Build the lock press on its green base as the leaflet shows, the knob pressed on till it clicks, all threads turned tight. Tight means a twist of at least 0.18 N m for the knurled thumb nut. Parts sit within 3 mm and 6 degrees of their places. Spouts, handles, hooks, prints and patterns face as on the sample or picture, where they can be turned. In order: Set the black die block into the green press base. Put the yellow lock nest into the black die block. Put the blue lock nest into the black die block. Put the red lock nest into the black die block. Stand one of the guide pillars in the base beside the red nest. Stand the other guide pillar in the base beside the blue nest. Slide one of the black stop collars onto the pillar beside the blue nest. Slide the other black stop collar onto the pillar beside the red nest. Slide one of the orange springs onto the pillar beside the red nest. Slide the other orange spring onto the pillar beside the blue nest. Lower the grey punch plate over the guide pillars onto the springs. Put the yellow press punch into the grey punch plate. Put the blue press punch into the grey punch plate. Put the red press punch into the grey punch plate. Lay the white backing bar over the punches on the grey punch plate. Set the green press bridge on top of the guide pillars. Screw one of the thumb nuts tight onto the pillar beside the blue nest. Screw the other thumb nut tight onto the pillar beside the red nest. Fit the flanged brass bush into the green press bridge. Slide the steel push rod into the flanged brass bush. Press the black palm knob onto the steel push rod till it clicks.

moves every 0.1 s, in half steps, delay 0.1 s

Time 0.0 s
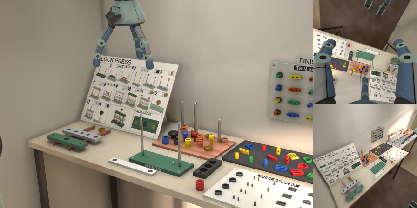C517 R476552504499600501434499575142t500418647i571541647m429541647e414484443

hold
B503500504
B512499513
B525498525
B537497537
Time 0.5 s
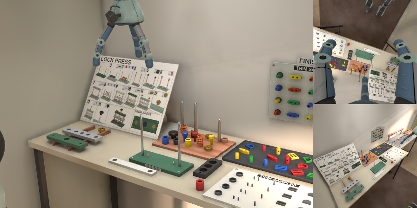C517 R476552508500600501432499573142t500418647i571541647m429541647e416484444

B547497547
B555498556
B560498561
B564498565
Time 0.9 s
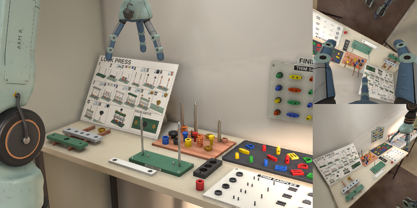C517 R481552532499600501422499562142t500418647i571541647m429541647e429484458

B563497565
B562497564
B556498558
B550498552
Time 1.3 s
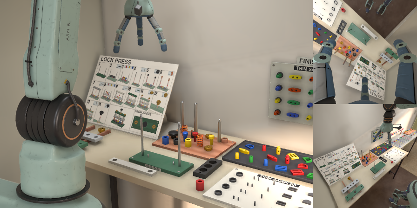C517 R481553564499600500411499546142t500418647i571541647m429541647e444484481

B540498541
B529498530
B518499519
hold
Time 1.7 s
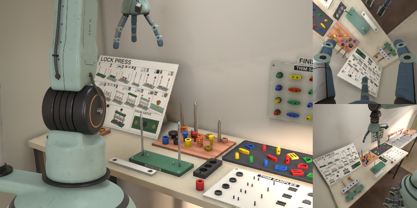C517 R477553583499600500406499535142t500418647i571541647m429541647e451484498

hold
hold
hold
hold
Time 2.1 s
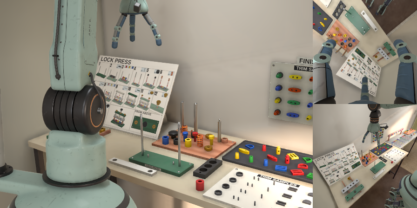C517 R476552583499600500406499535142t500418647i571541647m429541647e451484500

hold
hold
R511494493500502500500t500502500i498499500m502499500
R526494485500504500500t500512500i490494500m510494500
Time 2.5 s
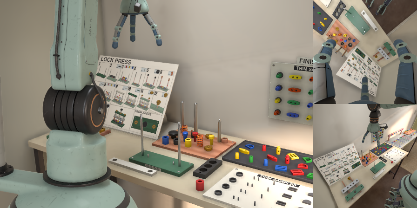C517 R477552583499600500406499535142t500418647i571541647m429541647e451484500

R543526474500506500500i490494500m510494500
R558564466500508500500t500510499i491495499m509495499
R566582463500508500500t500507499i491495499m509495499
R566582461500508498500t500506500i490495500m510495500
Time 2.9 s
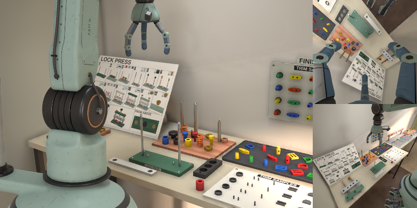C517 R487561577499600501408498540120t500431646i559534647m441534647e452484498

R566582461498510498500t500505500i489494500m511494500
R566582461498510498500t500506500i489494500m511494500
R566580463500508500500t500507500i490494500m510494500
R566582461500508500500t500508500i491495500m509495500
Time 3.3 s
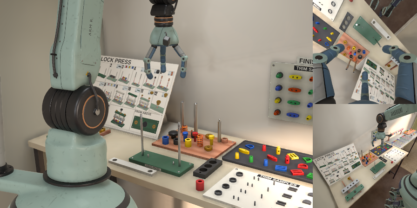C517 R502579568499600500411499546096t500439646i546527647m454527647e455484501

R566580461500510498500t500509500i496497500m504497500
R566580463500510498500t500509500i497498500m503498500
R564580462498508498500t500509500
R566584461498508498500t500501500i493496499m507496499
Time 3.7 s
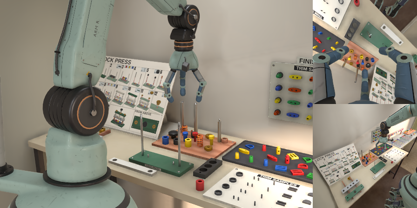C517 R516596559499600500415499552079t500450646i540523647m460523647e463487506

R564584462500508498500t500512498i480488495m520488495
R558588468500508498500t500506499i493496499m507496499
R541598476500506498500t500502500i506504501m494504501
R523606488500504498500t500496501
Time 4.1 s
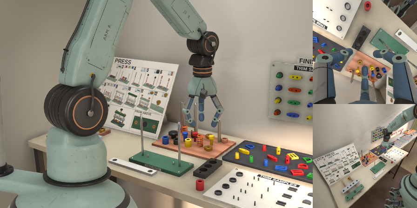C517 R529616551499600500418499557054t500459645i528516644m472516644e476493513

R509612495t500497501
R502608500
R500590502
R500566502
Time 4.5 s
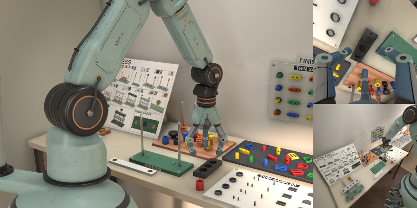C517 R531639550499600500419500558073t500455646i538522646m462522646e489503521

R500534500
R498510500
hold
hold
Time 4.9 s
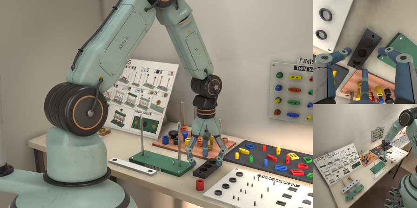C517 R531645550500600500419500558073t500455647i538522646m462522646e493509525

R500520498
R501538494
R500530496
hold
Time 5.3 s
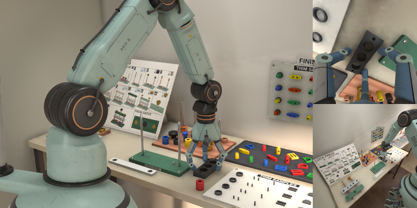C517 R531650549500600500419500558073t500455647i538522646m462522646e495511526

R498500500
hold
Rt500506500i495497500m505497500
Rt500501500i499499500m502499500
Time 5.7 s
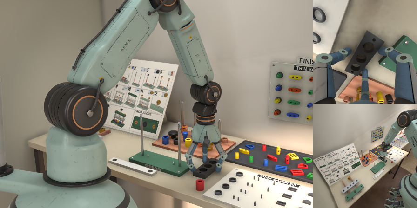C517 R531651549500600500419500558073t500456647i538522646m462522646e495512527

Rt500506499i493495499m507495499
Rt500505500i496497500m504497500
hold
Rt500504501i497498501m503498501
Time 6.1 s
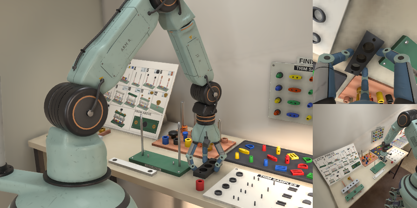C517 R531651549500600500419500558060t500462646i533519646m467519646e495512527

Rt500499500i496498500m499501500
hold
Rt500505499i496497499m505497499
Rt500511498i490493497m512493497
Rt500516496i484490494m518489494
Ri484490494
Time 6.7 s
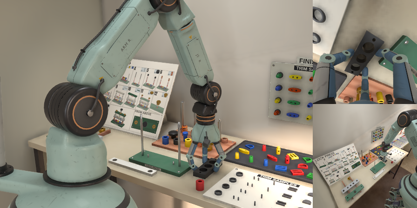C517 R531651549500600500419500558055t500463647i530518646m470518646e495512527

Rt500517495i487489495m511490496
Ri492489496m508489497
Rt500516496
R500500500500500502500i494488497
Rt500516495m507488496
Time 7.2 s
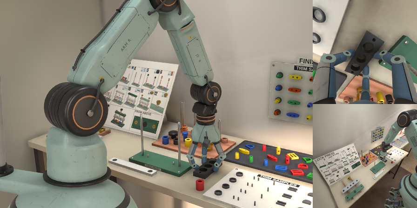C517 R531651549500600500419500558047t500464647i523517645m476517645e495512527

hold
R500496500i494487496m506488496
R500472500
R500444500m505487496
R500412498
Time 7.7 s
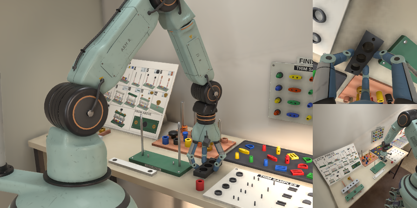C517 R531649549499600500419500558047t500463647i524516645m476517645e495510526

R500394498i495488497m505487497
R500386498
R500386500498502500500
R496388502498508500500i496487497m504488497
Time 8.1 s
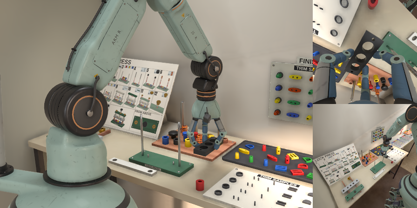C517 R531628549499600500419499558047t500463647i524516645m476516645e484499517

R487398505500518500500
R469426511500540500500
R452456519498562500500t500518495i497487497m503488497
R443478524498574500500
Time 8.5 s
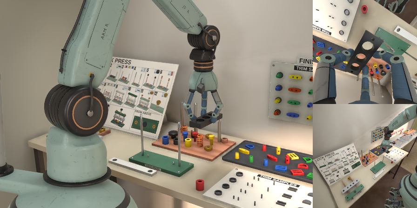C517 R528607551499600500429500570047t500462647i524515646m476516646e473491510

R443488524500576498500
R443492522500574500500
R441490522500576500500
R444490520500574500500
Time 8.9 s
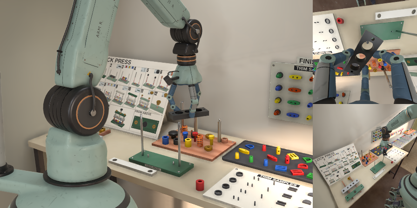C517 R515604556500600499478501597047t500462647i524515646m476515646e466488508

R443490522500576500500
R445492522500574500500
R448500521500570500500
R456536518500558500500
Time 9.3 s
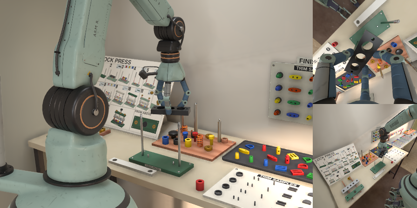C517 R504603560500600499526501597047t500462647i524515646m476515646e461487507

R470574513500540502500
R485598508500520502500
R496604504
R500604500
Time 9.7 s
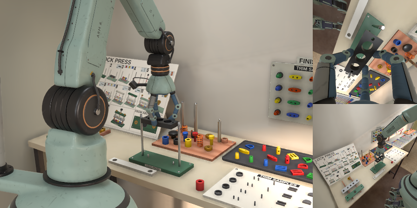C517 R496617564499600499561502580047t500462647i524515646m476515646e464490515

R500602498
R500584498
R500558500i497489497m502488497
R500528500
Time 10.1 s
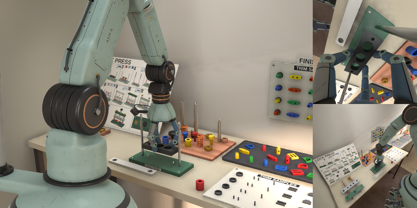C517 R496639563499600498561502579047t500462647i524515646m476515646e472500528

R500506500
Rt500518495i489493495m511493495
hold
hold
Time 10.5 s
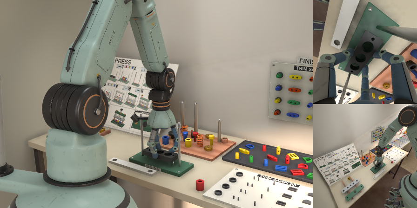C517 R496643563499600499561501580047t500462647i524515645m476515645e474502531

R500500500500502500500t500516496i493491497m508490496
R502502502t500514496i496491497m505490497
R502504502t500512497i497492498m503491498
R500506500t500511497i499493498m502492498
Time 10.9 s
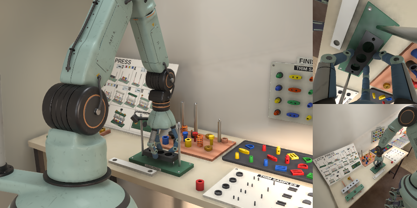C517 R496643564499600499561501579045t500463647i522517645m478517645e474503532

R500506500i500493499m501493499
R500506500t500511497i500494499
Rt500512497i498493499m502492498
R500500500t500514496i496492497m504491497
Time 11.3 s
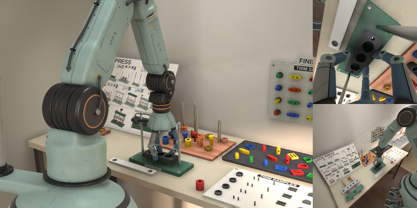C517 R496645564499600499561501579047t500463647i523516645m477516645e475504533

Rt500515496i495491497m505491497
Ri496492497
R500498500i497492498
R500502500
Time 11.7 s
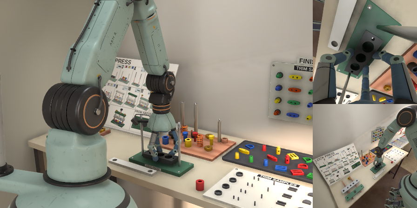C517 R496645564499600499561501579046t500463647i522516645m477516645e475504533

R500506500
R500506500
R500504500t500514496i498492498m503491498
hold
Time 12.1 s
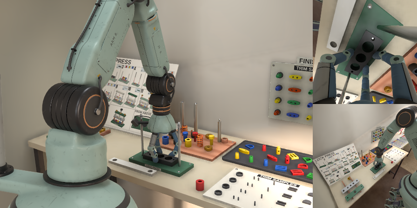C517 R496647564499600499561501579046t500463647i522516645m477516645e476505534

hold
R500502500t500511497i498495499m503494498
R500500500t500504499i500498499m501498499
Rt500499500i501501500m499501500
Rt500497500i503501500m497501500
Rt500495500i505502500m495502500
Rt500495500i511504501m489504501
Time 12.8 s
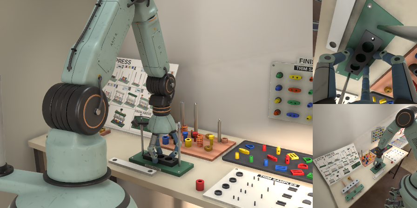C517 R496647564499600499561501579049t500460647i523517645m476518645e476505534

Rt500498499i510503501m490503501
Rt500502499i507502501
Rt500503500
R498498498t500502500
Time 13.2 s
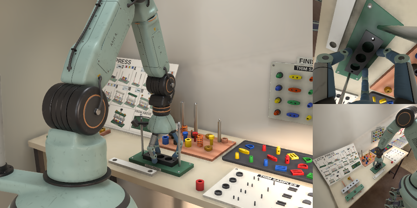C517 R496647564499600499561501579065t500458646i534521646m466521646e476505534

R496494498
R498482498i501500501
R500472498
R500480498
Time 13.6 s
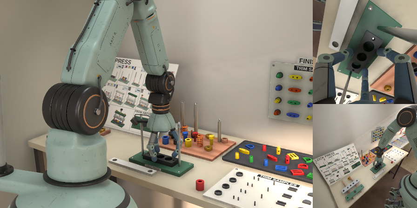C517 R496644563499600499561501579065t500459646i535521646m465521646e475504533

R500494500
hold
hold
R500474500t500506500i495496500m504497501
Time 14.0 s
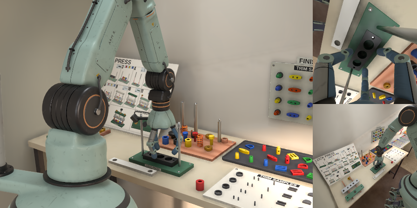C517 R496643563499600499561501579065t500459646i535521647m465521646e474502531

R502448502t500512500i489493500m509494501
R514432516500490500500t500512500i489493500m510494500
R529432535500476500500t500511500i490494500m511494500
R546458557500462500500t500503499i495497498m505497498
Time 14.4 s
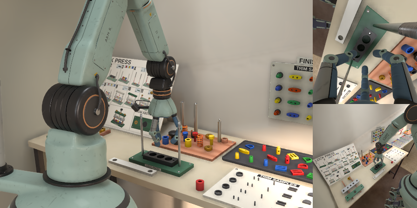C517 R498631566499600499557501582044t500471647i525514647m473516647e471498526

R561490571500452500500t500504500i497498500m504498500
R564506577500448500500t500504499i495497498m504497498
R564508579502448500500t500509497i489494496m510494496
R559522572502452500500t500501499i497499499m502499499
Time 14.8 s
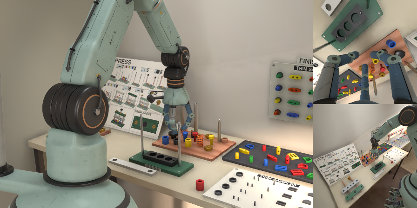C517 R511629581499600499524501597030t500477646i520511646m479512645e475502530

R552538564502458500500t500504499i494497498m506497498
R532546540502474498500t500496502i506503503m496502503
R514546518502488498500
R504528504i506503502
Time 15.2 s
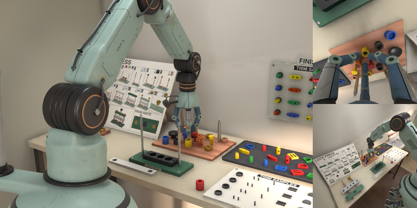C517 R520637593499600500498500600024t500479645i517510645m483510645e483514540

Rm498501501
hold
hold
R498522500
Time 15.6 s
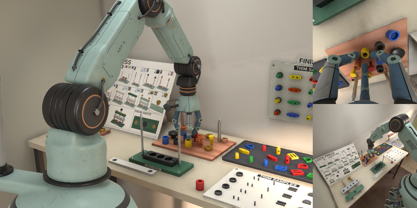C517 R520639593499600500498500600031t500476646i521512646m480511647e484516541

R498540500
R500532500
hold
hold
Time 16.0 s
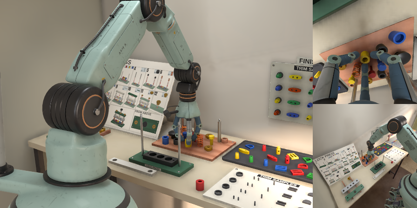C517 R520645593499600500498500600031t500476646i521512646m480512647e485519543

hold
Rt500504500i496498500m504498500
hold
Rt500504500i496498500m505497500
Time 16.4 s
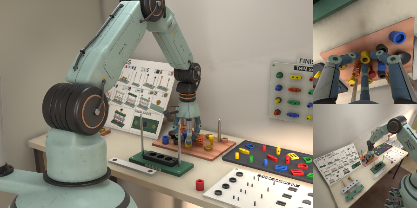C517 R520645593499600500498500600028t500478646i519511646m481511647e485519543

Rt500504500i496498500m505497500
Rt500504500i496498500m505497500
Rt500499500i499499499m502499499
Rt500504497i493496496m508496495
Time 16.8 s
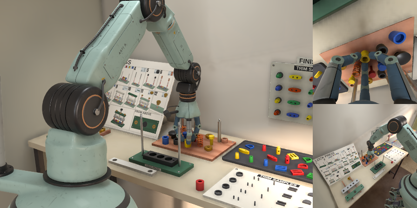C517 R520645593500600500498500600021t500481647i517510647m484509648e485519543

Rt500510495i487493493m514492492
Rt500513494i483491491m517491490
Rm516491491
hold
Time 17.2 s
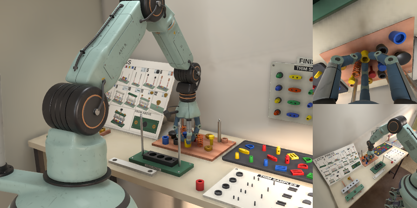C517 R520645593499600500498500600019t500482646i516508646m486508646e485519543

hold
R496474496t500509496i486494493m513492493
R490452485t500507497i489495495m511493495
R466460458
R443478432500500502500m511494494
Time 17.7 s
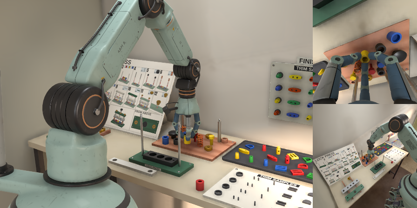C517 R519640591500600501498499600019t500482646i516509646m485508646e483515541

R434488421m512494494
R434490419t500509497i488493494m513493493
R432490417500500502500t500510496i487493493m514492492
R434494421502500502500i486493493m515492492
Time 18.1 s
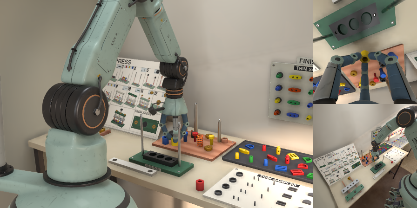C517 R506636575499600501498499600019t500482646i516509646m485508647e476504532

R450508440t500511495i485492492m515491491
R470520463i484492492m516491491
R490516485
Rt500512494
